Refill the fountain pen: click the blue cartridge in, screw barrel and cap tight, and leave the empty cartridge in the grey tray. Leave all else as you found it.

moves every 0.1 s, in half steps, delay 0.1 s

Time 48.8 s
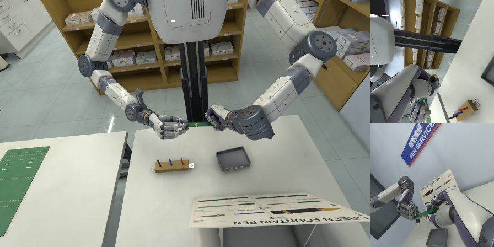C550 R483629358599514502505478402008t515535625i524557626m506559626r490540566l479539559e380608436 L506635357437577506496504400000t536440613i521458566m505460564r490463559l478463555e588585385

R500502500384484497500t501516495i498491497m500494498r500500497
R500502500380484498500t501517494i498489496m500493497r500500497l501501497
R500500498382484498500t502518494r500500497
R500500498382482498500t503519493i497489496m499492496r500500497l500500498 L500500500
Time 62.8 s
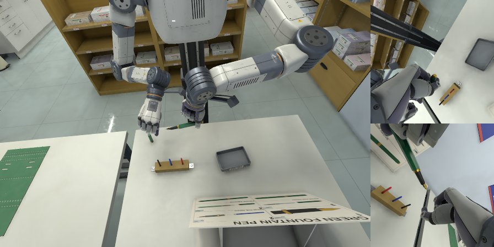C550 R448642359465590475503474403000t537541618i520542564m506540564r490537561l478537558e406625451 L490631355466588468489463408000t536440613i521458566m505460564r490463559l478463555e575575374

hold
hold
R501502498 L504502499
hold
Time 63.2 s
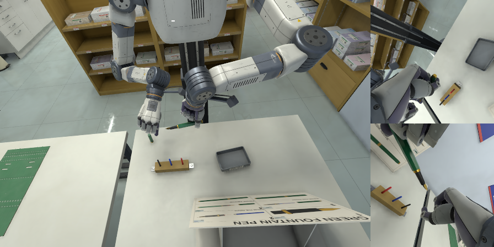C550 R448642359465590475503474403000t537541618i520542564m506540564r490537561l478537558e406625451 L490631355466588468489463408000t536440613i521458566m505460564r490463559l478463555e576575374

R500500500
hold
hold
R508502500471508501500
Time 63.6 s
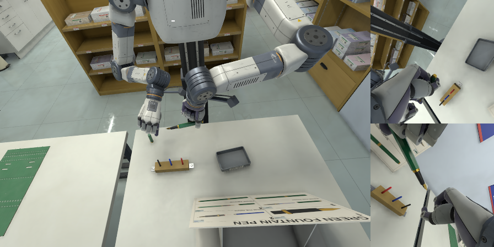C550 R448642359465590475503474403000t537541618i520542564m506540564r490537561l478537558e406625451 L490631355466588468489463408000t536440613i521458566m505460564r490463559l478463555e576575374

R515502503441516502500e514502556
R520504507428516501500e518502555
R519504504428514501500e521504534
R518506500426514500500e529508509
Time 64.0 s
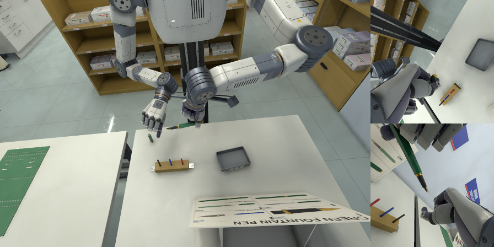C550 R451642358460574446494439421000t537541618i520542564m506540564r490537561l478537558e409625459 L490631355466588468489463408000t536440613i521458566m505460564r490463559l478463555e576575374

R517506496430514501500e532512488
R514502497455508501500
hold
R500500500498500499500
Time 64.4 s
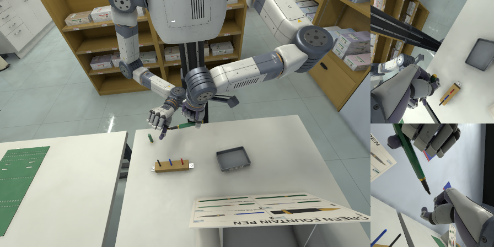C550 R454641357455548425489413451000t537541618i520542564m506540564r490537561l478537558e414627459 L490631355466589468489463408000t536440613i521458566m505460564r490463559l478463555e576575374

hold
R500500500500500500500
hold
R502500500
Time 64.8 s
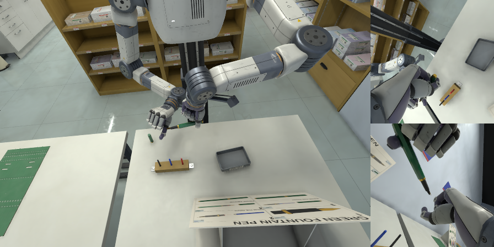C550 R453641357455548425489413451000t537541618i520542564m506540564r490537561l478537558e414627459 L490631355466588468489463408000t536440613i521458566m505460564r490463559l478463555e576575374

R515496503500502502500
R528490506
R536488504
R537490501
